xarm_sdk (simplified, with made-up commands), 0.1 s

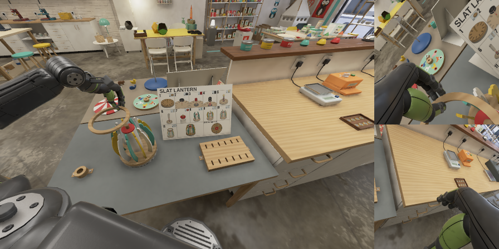R 350 -340 1197, 1 -1 -100, 97 -25 1, 96, tips 15 -12 123, 21 106 124, 4 106 125, -13 107 122, -28 104 102. L 439 447 1067, 1 1 -100, -99 -11 -1, 7, tips 14 -33 125, 24 -55 126, 5 -56 125, -10 -42 56, -22 -41 51. Base. Head 17 46. Camera 98 24 1409, 67 21 -72, 30 -96 0
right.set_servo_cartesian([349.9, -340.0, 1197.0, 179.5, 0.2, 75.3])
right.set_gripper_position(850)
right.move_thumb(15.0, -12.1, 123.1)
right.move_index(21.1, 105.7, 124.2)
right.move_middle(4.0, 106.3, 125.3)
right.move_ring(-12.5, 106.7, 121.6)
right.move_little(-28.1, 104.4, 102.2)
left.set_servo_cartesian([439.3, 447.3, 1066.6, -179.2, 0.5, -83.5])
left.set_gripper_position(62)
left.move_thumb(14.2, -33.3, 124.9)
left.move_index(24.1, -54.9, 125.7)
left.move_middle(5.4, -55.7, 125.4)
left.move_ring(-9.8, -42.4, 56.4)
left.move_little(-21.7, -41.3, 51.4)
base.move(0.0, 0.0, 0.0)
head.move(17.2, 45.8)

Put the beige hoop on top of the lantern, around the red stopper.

right.set_servo_cartesian([350.5, -340.3, 1196.7, 179.5, 0.1, 75.3])
right.move_thumb(14.9, -12.0, 123.1)
left.set_servo_cartesian([447.8, 414.4, 1057.6, -179.8, -0.1, -77.3])
left.set_gripper_position(0)
left.move_thumb(17.6, -56.3, 116.3)
left.move_index(21.4, -43.6, 121.0)
left.move_middle(5.1, -46.3, 121.1)
left.move_ring(-9.9, -42.2, 56.3)
left.move_little(-21.2, -40.8, 51.7)
base.move(-0.2, 0.1, 0.0)
head.move(17.1, 45.8)
